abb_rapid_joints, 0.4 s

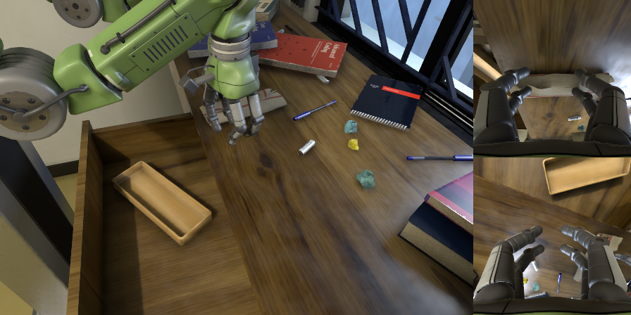R joints -2 -26 50 95 109 161 1, 396 -181 895, 1 1 -100, -34 94 1, 28, tips 19 -22 146, 18 22 147, -18 22 147, -18 -22 146. L joints -15 -13 47 71 58 -125 -115, 461 32 843, 1 -25 -97, 100 5 0, 71, tips 18 43 147, 18 -43 147, -18 -44 147, -18 44 147. Torso joints 738. Base. Camera 265 -617 1256, 22 69 -69, 95 -30 0
T_ROB_R: MoveAbsJ [-2.5,-26.5,50.2,94.6,109.0,161.3,1.0], vmax, fine, tool0;
T_ROB_R: g_MoveTo 27.8;
T_ROB_R: Set_thumb [18.5,-22.0,146.5];
T_ROB_R: Set_index [18.4,21.9,146.7];
T_ROB_R: Set_middle [-18.4,21.8,146.6];
T_ROB_R: Set_ring [-18.4,-21.9,146.2];
T_ROB_L: MoveAbsJ [-15.4,-12.9,47.1,71.1,57.7,-125.2,-114.8], vmax, fine, tool0;
T_ROB_L: g_MoveTo 70.8;
T_ROB_L: Set_thumb [18.1,43.3,146.6];
T_ROB_L: Set_index [18.4,-43.5,146.8];
T_ROB_L: Set_middle [-18.4,-43.6,146.7];
T_ROB_L: Set_ring [-18.4,43.5,146.6];
Set_torso [737.9];
Set_base [0.0,0.0,0.0];

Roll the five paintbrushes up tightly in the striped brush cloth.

T_ROB_R: MoveAbsJ [-1.8,-26.7,51.3,93.4,107.2,162.7,2.1], vmax, fine, tool0;
T_ROB_R: g_MoveTo 27.9;
T_ROB_R: Set_thumb [18.3,-22.4,146.7];
T_ROB_R: Set_index [18.4,22.1,146.1];
T_ROB_R: Set_middle [-18.4,21.9,146.6];
T_ROB_R: Set_ring [-18.4,-22.2,146.3];
T_ROB_L: MoveAbsJ [-19.1,-5.8,44.4,65.5,54.6,-122.4,-113.5], vmax, fine, tool0;
T_ROB_L: g_MoveTo 71.0;
T_ROB_L: Set_thumb [18.1,43.5,146.6];
T_ROB_L: Set_index [18.4,-43.6,146.8];
T_ROB_L: Set_ring [-18.4,43.6,146.6];
